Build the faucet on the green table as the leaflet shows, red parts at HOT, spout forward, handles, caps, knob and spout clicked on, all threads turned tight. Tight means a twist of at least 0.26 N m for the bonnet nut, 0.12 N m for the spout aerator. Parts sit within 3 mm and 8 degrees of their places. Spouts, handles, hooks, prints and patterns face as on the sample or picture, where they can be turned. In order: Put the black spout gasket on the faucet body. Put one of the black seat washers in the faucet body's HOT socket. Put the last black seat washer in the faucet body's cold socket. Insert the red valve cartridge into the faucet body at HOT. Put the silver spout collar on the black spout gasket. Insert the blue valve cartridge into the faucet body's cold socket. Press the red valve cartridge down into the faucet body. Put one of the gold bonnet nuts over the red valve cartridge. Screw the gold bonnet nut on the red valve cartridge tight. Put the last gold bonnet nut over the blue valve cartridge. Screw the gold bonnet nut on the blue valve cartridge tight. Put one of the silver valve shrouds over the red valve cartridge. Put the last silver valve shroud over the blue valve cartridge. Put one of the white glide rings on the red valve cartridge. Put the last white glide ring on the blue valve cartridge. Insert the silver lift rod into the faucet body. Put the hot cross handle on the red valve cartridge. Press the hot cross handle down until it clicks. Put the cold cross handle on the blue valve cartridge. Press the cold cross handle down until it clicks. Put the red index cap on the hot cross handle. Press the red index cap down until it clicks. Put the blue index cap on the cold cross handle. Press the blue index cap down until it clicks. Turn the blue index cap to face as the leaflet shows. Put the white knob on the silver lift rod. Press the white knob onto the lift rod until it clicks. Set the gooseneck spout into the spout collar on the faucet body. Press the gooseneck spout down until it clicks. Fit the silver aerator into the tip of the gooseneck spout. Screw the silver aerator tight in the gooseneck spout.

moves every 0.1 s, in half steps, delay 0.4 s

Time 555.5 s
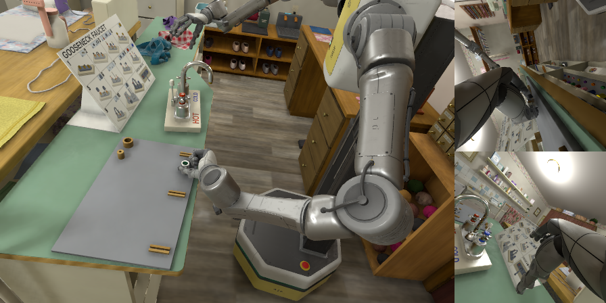C541 R469612554459579454448438441104t509490633i525612635m506613635r489613631e580556608 L487655407423547543451500413009t515469634i517433635m507453577r489457568e575589322

L503484501t501483495m500500497
L505462504t501483495m500500497r500499498
L510448524500502500500t501483495m500499497
L515446558501508502500t501483495r500499499
L523450591501514502500t501483495r499498499
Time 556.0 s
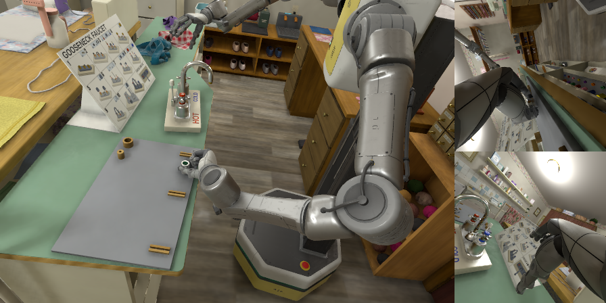C541 R469612554459579454448438441104t509490633i525612635m506613635r489613631e580556608 L487654407423547543451500413009t515469634i517433635m507453571r489456562e575588322

L528452613500516500500t501483495
L532454623500518500500t501483495
L531456625500518500500t501483495
L532458627502520499500t501483495
L535462628502520499500t501483495
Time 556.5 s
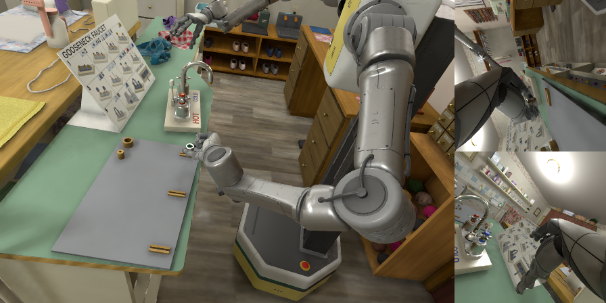C541 R469612554459579454448438441104t509490633i525612635m506613635r489613631e580556608 L490643419425547547447500416010t515469634i517433635m507452568r489454561e570583321

L535466628500520500500t501483495
L532468627499520498500t501483495
L529472617499518498500t501483495
L525478599500516500500t501483495
L521492571500514500500t501483495
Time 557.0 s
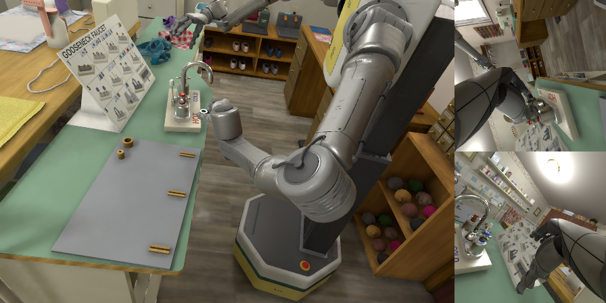C541 R469612554459579454448438441104t509490633i525612635m506613635r489613631e580556608 L500631457434546559433500426010t515468634i517433635m507452568r488453560e540581334

L514510540t501483495
L507516517t501483495
L504510502t501483495
Lt501483495
Lt501483495
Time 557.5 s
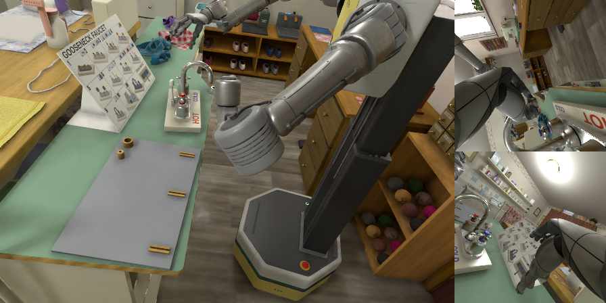C541 R469612554459579454448438441104t509490633i525612635m506613635r489613631e580556608 L506627483443547568423499436010t515468634i517433635m507452568r488453560e520579352

Lt501483495
Lt501483495
Lt501482495
Lt501482495
Lt501482495
L501498497t501483495
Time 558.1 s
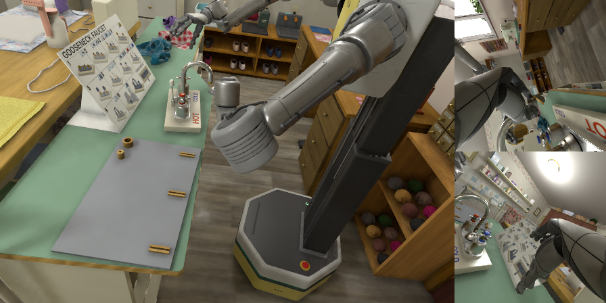C541 R469612554459579454448438441104t509490633i525612635m506613635r489613631e580556608 L507629484443547568423500436010t515468634i517433635m507452568r488453560e520581353

Lt501483494
Lt501483494
Lt501483495
L503498498t501483495
L500498500t501483495
L489496513t501483495
L478494526t501483495
L478494526t501483495
L485494518t501483495
L493490508t501483495
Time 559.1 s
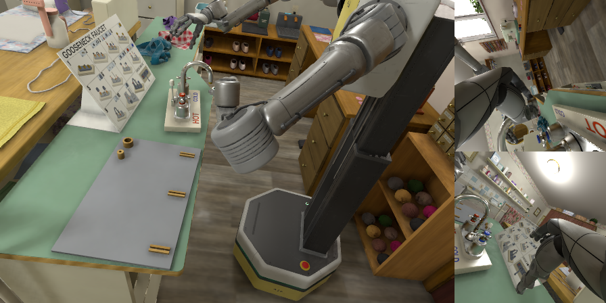C541 R469612554459579454448438441104t509490633i525612635m506613635r489613631e580556608 L506629484443547568423500436010t515468634i517433635m507452568r488453560e520581352

L499488503t501483495
L502488499t501483495
L501488497t501483495
Lt500485496i502512497
Lt500487496i502511497
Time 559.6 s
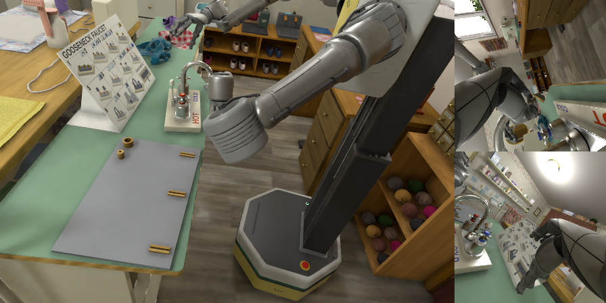C541 R469612554459579454448438441104t509490633i525612635m506613635r489613631e580556608 L501627490443547568423500436010t515468634i517433635m507452568r488453560e515579358

Lt500485496i502512496
Lt500484495i502515495
Lt501483495
L504496500500494500500t501483495
L504496500500486500500t501483495
L508496502500472500500t501483495
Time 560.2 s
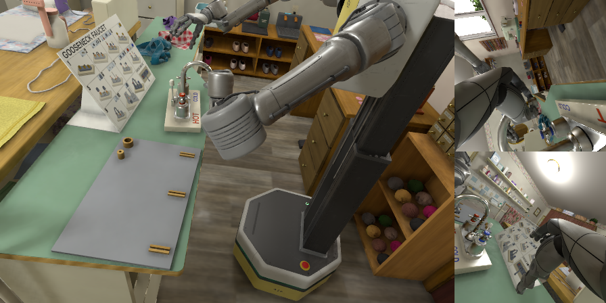C541 R469612554459579454448438441104t509490633i525612635m506613635r489613631e580556608 L501626490443547568423500436010t515468634i517433635m507452568r488453560e514578358

L507496505500460500500t501483495e501524518
L508496507500448500500t501483495e505544532
L508498507501438502500t501482495e502560552
L509496508501434502500t501482495
L508496509500436500500t500483495
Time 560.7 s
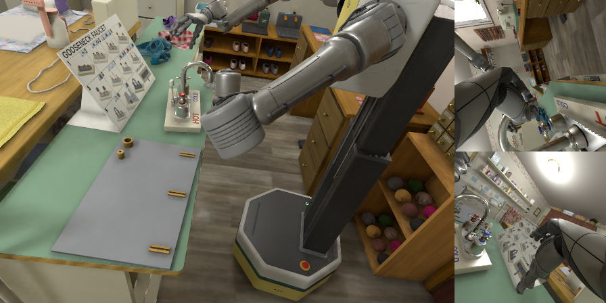C541 R469612554459579454448438441104t509490633i525612635m506613635r489613631e580556608 L501626490434547558434500425009t516468634i517433635m507452568r488453560e514578359

L506496510500436500500t500483495
L506496510499434503500t500483495
L503496510499432503500t500483495e537582624
L503496510499430503500t500482495e540570629
L502496511500430500500t500482495e550560630
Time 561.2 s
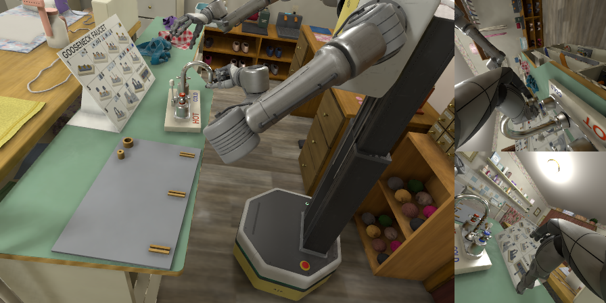C541 R469612554459579454448438441104t509490633i525612635m506613635r489613631e580556608 L501626490413548515484500401009t515468634i517434635m507452568r488453560e516595373

L500496512500430500500t500482495e570560626
L501496509498438501500t500482494i502513496e567546611
L501496506498446501500t501482494e558530596
L500496507501450502500t501482494e560522588
L500496507501454502500t500482494e566520582
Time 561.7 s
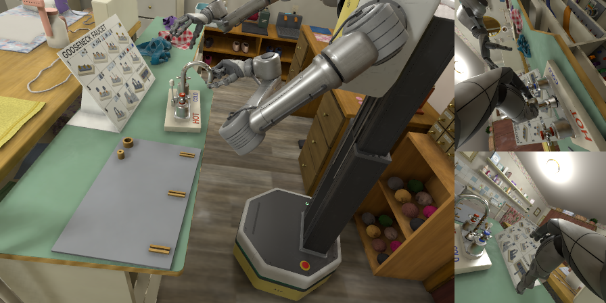C541 R469612554459579454448438441104t509490633i525612635m506613635r489613631e580556608 L501626491421548461545500411010t515469634i517434635m507452568r488453560e526615404

L503498505498472501500t500482494
L504498502498490501500t500482494e519504524
Lt500483495i502515495
Lt500483495
Lt500483495
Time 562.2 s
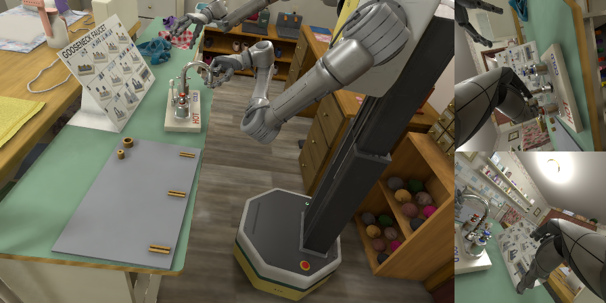C541 R469612554459579454448438441104t509490633i525612635m506613635r489613631e580556608 L501626491449547428581499442009t516468634i517433635m507452568r488453560e545625430

L504502502t500483495e507504505
L504504502t500483495e515506505
L504504502t500483495e512504505
Lt500483495
Lt500483495i503515495
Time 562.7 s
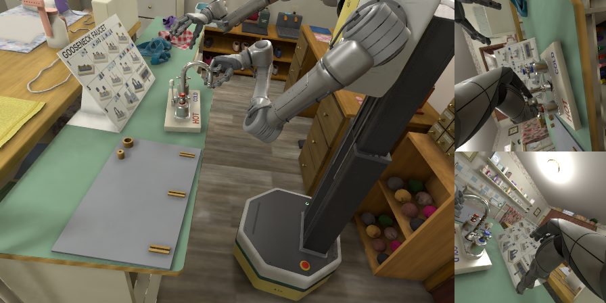C541 R469612554459579454448438441104t509490633i525612635m506613635r489613631e580556608 L501626491449547428582500443009t516468634i517433635m507452568r488453560e546625431

Lt500483495
Lt500487496i502512496
L504498502t500496499i500504499
L502494503502502499500t500501500i499500500
L504494502502508499500i500499500
L504496500500520500500e512512477
L505498493500554500500t500499500i500499500
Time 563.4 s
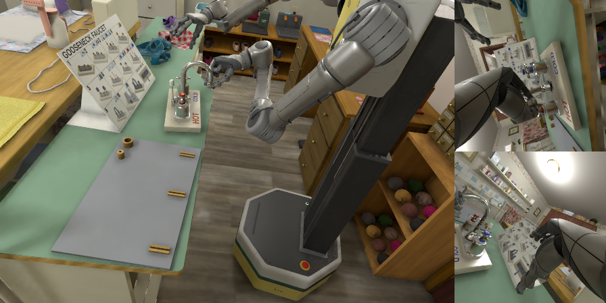C541 R469612554459579454448438441104t509490633i525612635m506613635r489613631e580556608 L501626491449547428582500442009t516468634i517433635m507452568r488453560e548626431

L507500484501590502500t500501500i500497500
L509500479501606502500t500504499i500493500m500501503r500501503
L505500481500608500500t499505499i500493500m500500505r501503507
L503500482500610500500m500500506r501503507
L503500485500608500500t500501500m500500507r500502506e409364310
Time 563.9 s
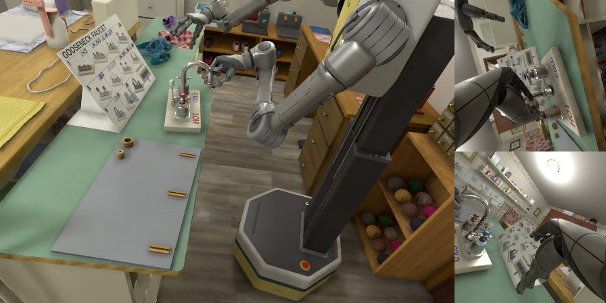C541 R470612555459579453448438441104t509490633i525612635m506613635r489613631e580556608 L501625492436547439569499427015t515472634i516431636m507452568r488453560e549628423

L502500483501602497500t500499501m500500506r500500504
L497500483501596497500m500500502r500500503
L493498483501592497500t500499500m500500502
L489496485501590497500m500500502
L486498487501588497500e411352531
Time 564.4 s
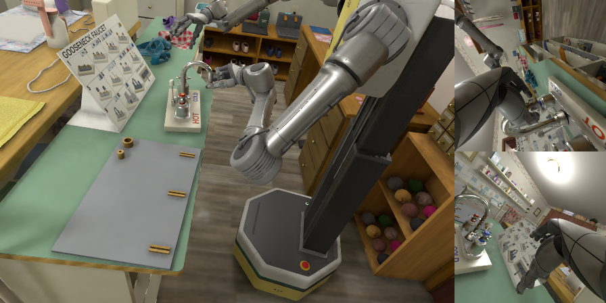C541 R469612554459579454448438441104t509490633i525612635m506613635r489613631e580556608 L501626491413546520477499403023t514477634i516423636m507452575r489456568e531611372

L482498489499590498500e416378567
L483498491497592499500m500500501
L485496495497588499500
L489496497497556499500
hold
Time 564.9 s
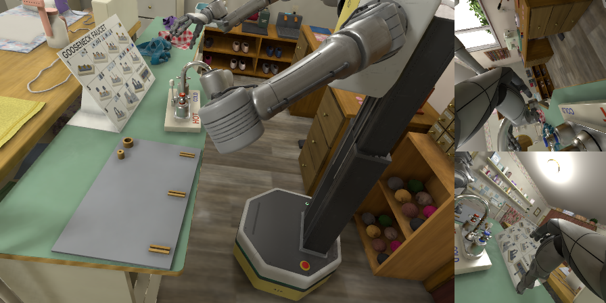C541 R469612554459579454448438441104t509490633i525612635m506613635r489613631e580556608 L502626490458546578412500452022t514476634i516423636m507453579r489456571e510571360

L501496497497504499500
hold
L501498497
hold
hold
